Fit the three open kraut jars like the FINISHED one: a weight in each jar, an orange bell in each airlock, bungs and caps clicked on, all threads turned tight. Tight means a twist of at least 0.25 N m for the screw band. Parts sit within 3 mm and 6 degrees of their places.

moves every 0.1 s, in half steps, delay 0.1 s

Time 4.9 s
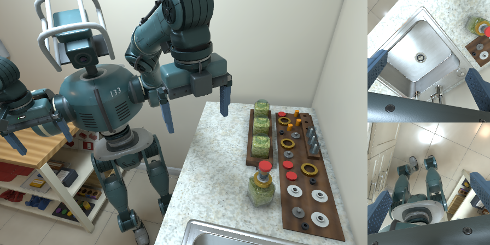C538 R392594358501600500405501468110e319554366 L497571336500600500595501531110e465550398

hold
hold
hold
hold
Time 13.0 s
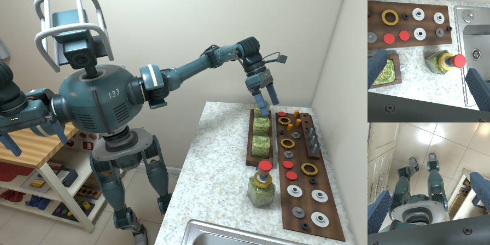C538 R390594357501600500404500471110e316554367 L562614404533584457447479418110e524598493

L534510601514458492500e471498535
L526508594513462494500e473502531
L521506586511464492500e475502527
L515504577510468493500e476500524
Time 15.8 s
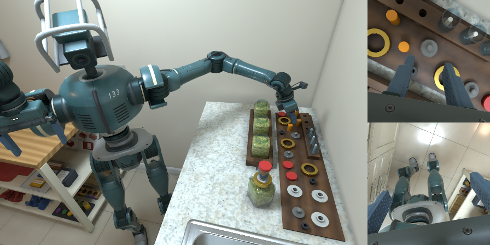C538 R390594357501600500404500471110e316554367 L607665447537593500499501400040e525603491

L533548499501502504500
L519524499
hold
hold
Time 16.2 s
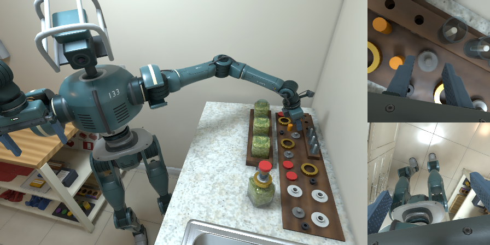C538 R390594357501600500404500471110e316554367 L613674447535594500498501400040e530604482

hold
hold
L502516496498500501480
L503532493
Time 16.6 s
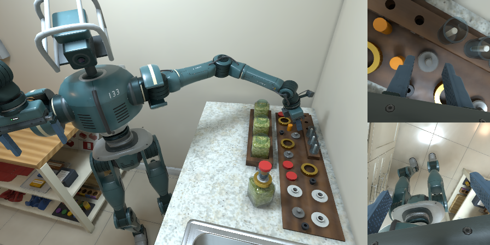C538 R390594357501600500404500471110e316554367 L613674447535594500498501400040e530604482

L501542494
L500540497
L500532500
L500524500
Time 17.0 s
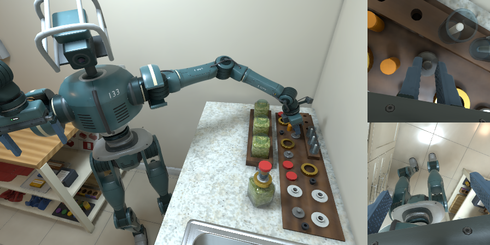C538 R390594357501600500404500471110e316554367 L614683446534594499498500400020e532605478

L501514502
L500506500
hold
L500500500500500500480
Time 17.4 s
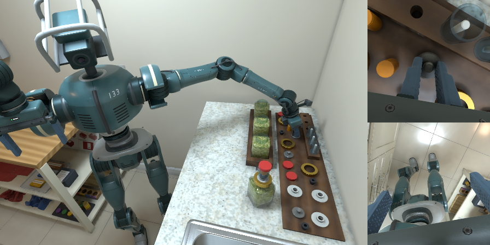C538 R390594357501600500404500471110e316554367 L614685446534594499498500400020e532605477

hold
hold
hold
hold
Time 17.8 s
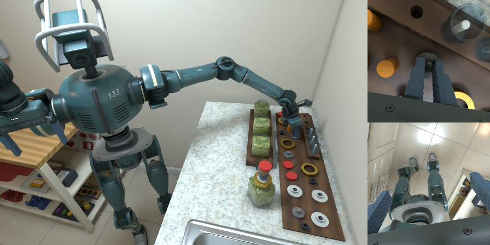C538 R390594357501600500404500471110e316554367 L614685446534594499498500400012e532605477

hold
L499470498
L497438500
L490412502
L478404503e479496547
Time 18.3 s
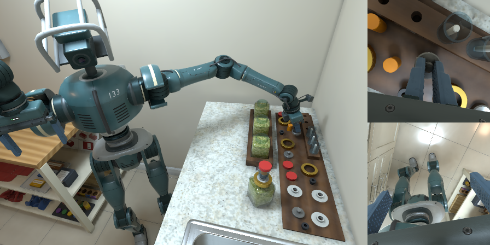C538 R390594357500600500404500471110e316554367 L614679446534594499498500400012e531604479

L460406506500498500500e472500554
L442416508
L425430511501498502500
L412446513501496502500
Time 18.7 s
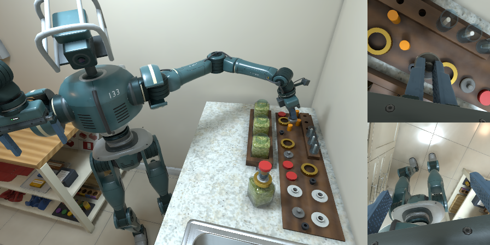C538 R390594357500600500404500471110e316554367 L606659447535594499498500400012e525603491

L404458513
L402468513500498500500e446496559
L406482512498498501500e451500549
L416494510500496503500e457500540
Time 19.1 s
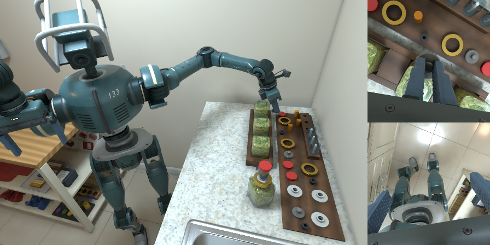C538 R390594357500600500404500471110e316554367 L583649450536593501500501400012e515601504

L441512507
L468526503
L486522500
L494510499
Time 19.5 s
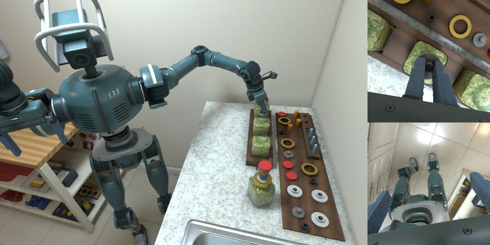C538 R390594357501600500404500471110e316554367 L573651451534594502502501400012e508601510

hold
hold
L500514500
L500530500
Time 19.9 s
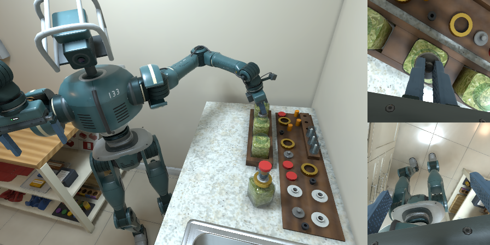C538 R390594357501600500404500471110e316554367 L573652451534594501502501400012e508601510

L500536500
L500536500
L500532500
L500528500e502510499
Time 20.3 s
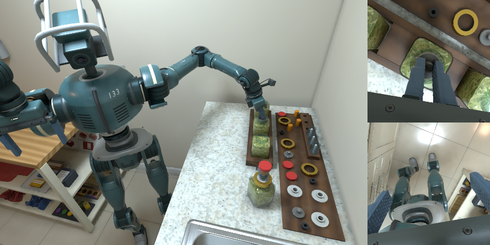C538 R390594357501600500404500471110e316554367 L573660451534594502502501400012e508601510

L500518500
hold
hold
hold
L500502500500500500510
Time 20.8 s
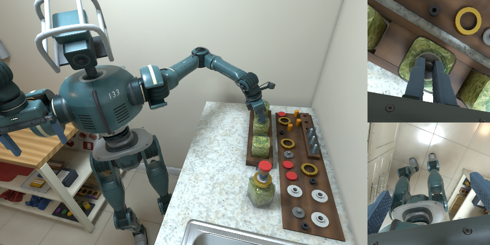C538 R390594357501600500404500471110e316554367 L573662451534594502502501400012e508603510

L500502500500500500504
hold
hold
hold
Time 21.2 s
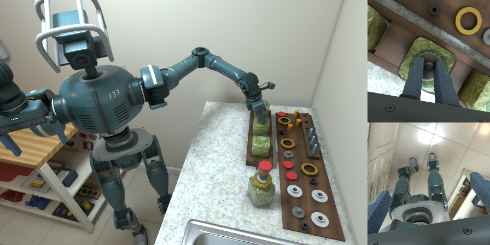C538 R390594357501600500404500471110e316554367 L573663451534594502502501400016e508603510

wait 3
L500472500
L500446497500500500524
L505438489500502503500
L514450478499506506500
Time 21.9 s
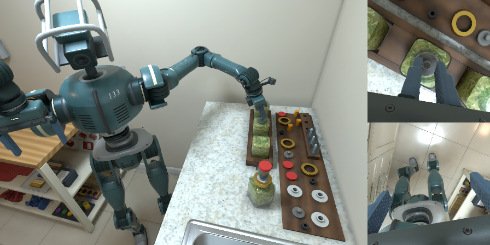C538 R390594357501600499404500471110e316554367 L573655451534594501502501400023e508602510

L526480460500510507500
L535510446501514512500e552506452
L542534434502518513500e562510435
L544546427502518513500e560508429
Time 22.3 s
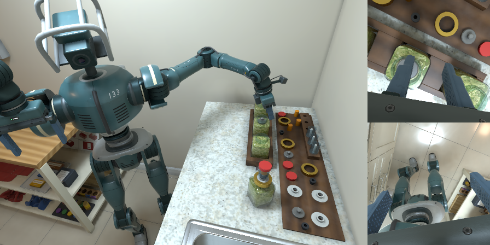C538 R390594357501600499404500471110e316554367 L578652443529596499495500400040e515601503

L546554426502518513500e560512419
L548552425502518513500
L546552429502518513500
L540552435502518513500
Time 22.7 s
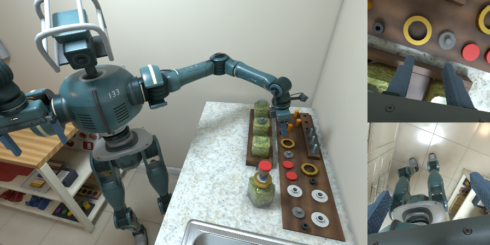C538 R390594357501600499404500471110e316554367 L589664426516599497480500402040e528603486

L530546452501512509500
L519538472501508504500
L509522489501504502500
hold
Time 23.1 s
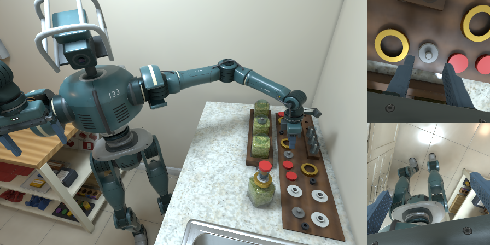C538 R390594357501600499404500471110e316554367 L594673417509600497472500404040e535605470

hold
hold
hold
L500520500500500500480
L499538498
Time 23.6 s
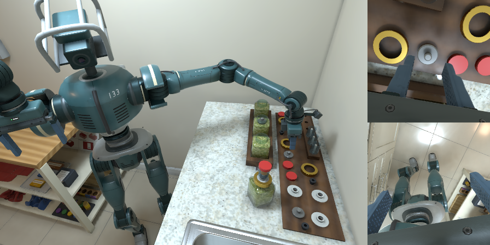C538 R390594357501600500404500471110e316554367 L594673417510599497472500404040e535605469

L499546498
L500546500
L500538500
L500528500
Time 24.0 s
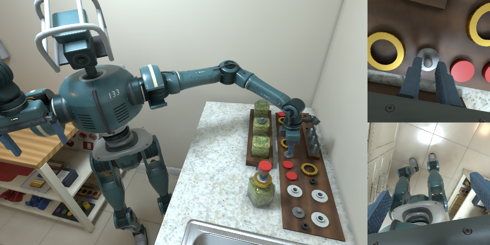C538 R390594357501600500404500471110e316554367 L594682417509600497472500404020e535606466

L500514500
hold
hold
L500500500500500500480
hold
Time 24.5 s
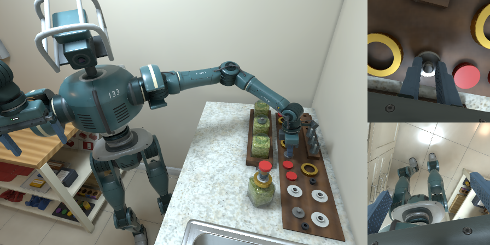C538 R390594357501600500404500471110e316554367 L594686417510599497472500404020e536606465

hold
hold
hold
hold
L500468500
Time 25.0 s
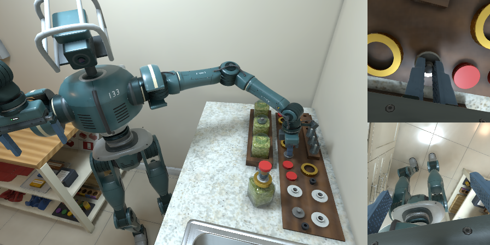C538 R390594357501600500404500471110e316554367 L594686417510599497472500404012e536606465

L501434502
L501408504500498500500
L497398510
L494396526500494500500
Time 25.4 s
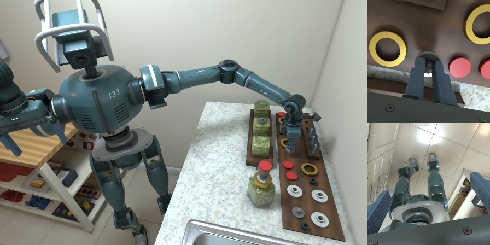C538 R390594357501600500404500471110e316554367 L594674417510599497472500404012e535605469

L492404547500488500500
L487428572500482500500e480498558
L483452590500478500500e474502567
L482474603500476500500e466504573
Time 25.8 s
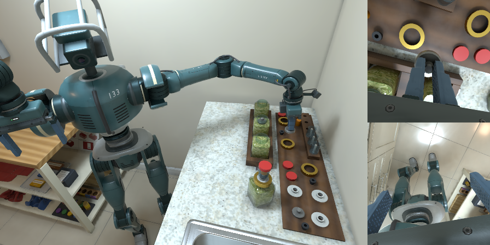C538 R390594357501600500404500471110e316554367 L592654426511599498480500402012e532603479

L481488606501476502500e462504571
L481496609501474502500e458502569
L481498609500474500500e454502564
L479498610500474500500e452502560
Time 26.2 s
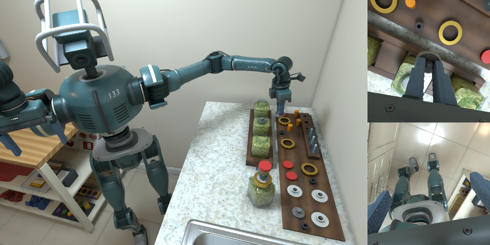C538 R390594357501600500404500471110e316554367 L589650446511599500495500400012e523604494

L479498610500474503500e452504553
L480498604500476503500e454502547
L483502597500478500500e459502539
L487510575502482499500e465506530
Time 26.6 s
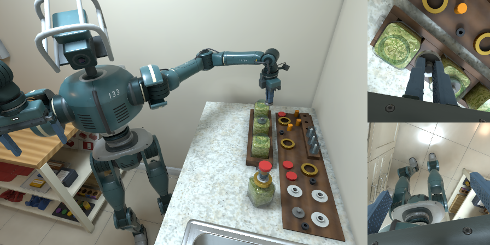C538 R390594357501600500404500471110e316554367 L584650472510600501517500401012e513605506

L490518548500488500500
L496514522500494500500
hold
hold
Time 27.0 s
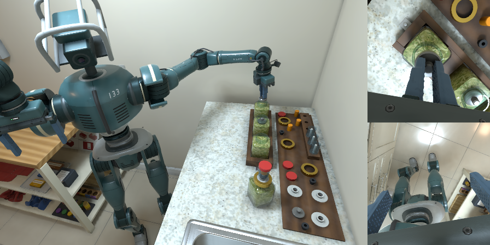C538 R390594357501600499404500471110e316554367 L582652483510599502526500404012e507606510

hold
L502514499
L502528499
L502534499
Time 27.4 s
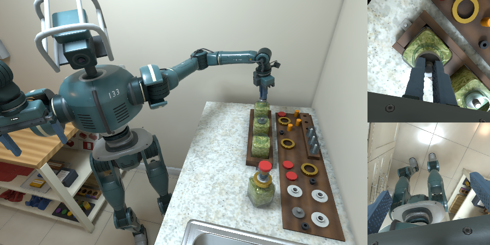C538 R390594357501600500404500471110e316554367 L582653483510599503526500404012e507606510

L500534500
L498532501
L500528500
L500516500
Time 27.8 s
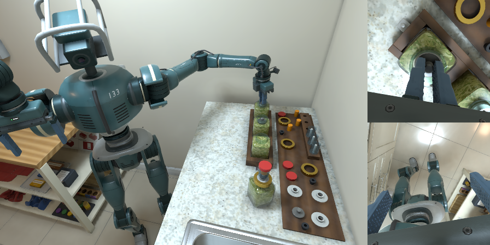C538 R390594357501600500404500471110e316554367 L582661483510599503526500404012e507608510

L500506500
hold
hold
L500500500
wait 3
L500500500500500500510
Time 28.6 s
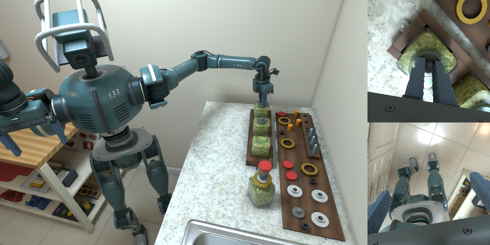C538 R390594357501600500404500471110e316554367 L582662483510599503526500404012e507608510

L500500500500500500504
hold
hold
hold
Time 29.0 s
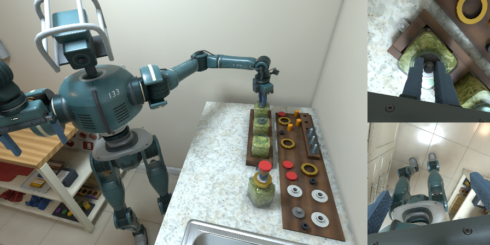C538 R390594357501600500404500471110e316554367 L582662483510599503526500404016e507608510

hold
L500470500
L499442496501500502524
L498432480500504500500
L500440461502508499500e515488490
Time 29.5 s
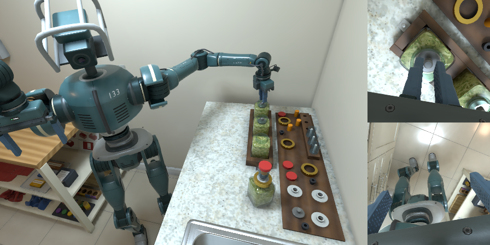C538 R390594357500600499404500471110e316554367 L582658483510599503526500404016e507606510

L499464435502514499500e522496482
L497490409500518497500e527500476
L498508396500520497500e532500473
L498516392500522497500e536500465
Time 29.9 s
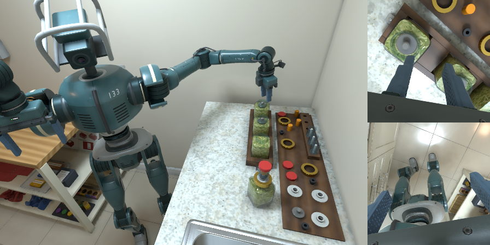C538 R390594357501600499404500471110e316554367 L582648473511599503519501402040e511604507

L496518390500522497500e539500461
L495516391499522498500e539502458
L495516391499522498500e540500453
L496516390500522497500e540500445
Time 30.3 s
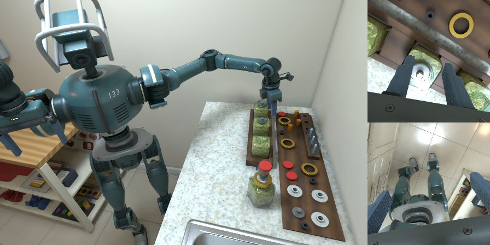C538 R390594357501600500404500471110e316554367 L581652447514599501501501400040e520604498

L496516390499522496500e541498440
L496516390498522497500e537500438
L498516392498522497500
L496516393499524498500
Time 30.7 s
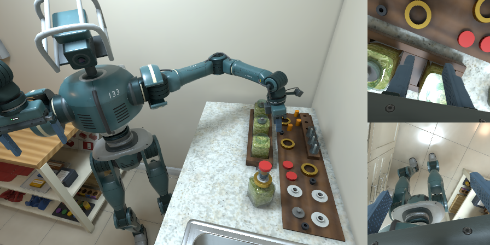C538 R390594357501600499404500471110e316554367 L580655423516599498485501401040e528604486

L496516390498524497500
L496516390499522496500
L496516390499522496500
L495516391498522497500
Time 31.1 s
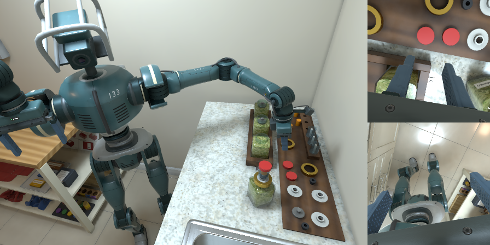C538 R390594357501600499404500471110e316554367 L579659403517598495470500405040e535604469

L495516391498522497500
L495516391498522497500e508502407
L495516389498522497500e502500401
L496516390498522497500
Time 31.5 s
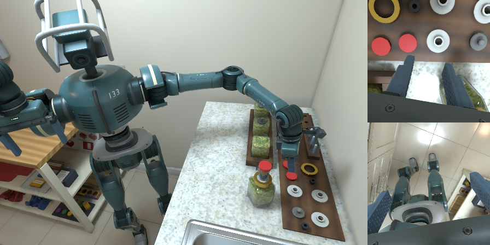C538 R390594357501600499404500471110e316554367 L579662380518598492455501411040e537605450

L495522396498522497500
L495530406498518497500
L499536435499512498500
L499538464499508498500
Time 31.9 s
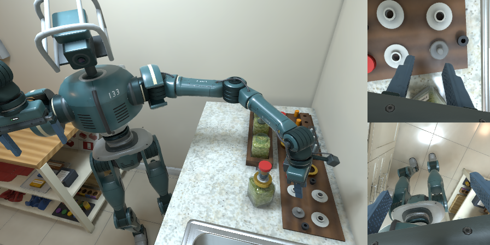C538 R390594357501600499404500471110e316554367 L577668354517598487440500420040e535607429

L501526487
hold
hold
hold
